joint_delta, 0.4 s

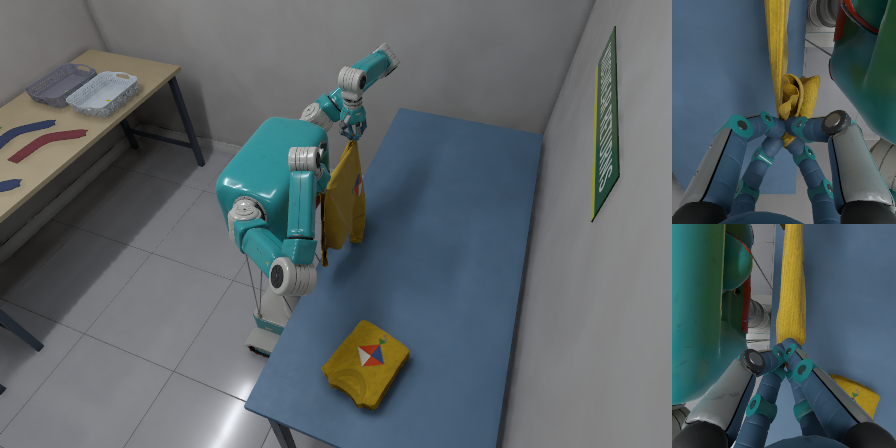R joints 92 56 -21 123 132 -97 148, 235 -125 486, -5 48 -88, 73 -58 -36, 0, tips 0 -2 123, 6 0 128, 0 10 129, -5 0 128. L joints 120 63 -56 122 -40 102 -39, 231 158 462, 1 1 -100, -71 -70 -1, 5, tips 0 10 119, 6 0 119, 0 -9 119, -7 0 119. Torso joints 467. Base. Camera 658 -967 1383, -27 60 -75, 93 37 -4

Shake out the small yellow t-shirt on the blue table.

R544477470494572483490500t500530473i449500448m500444447r551500448 L496499510510575487524495t500479484i471500473m500530474r530500471 B500500500
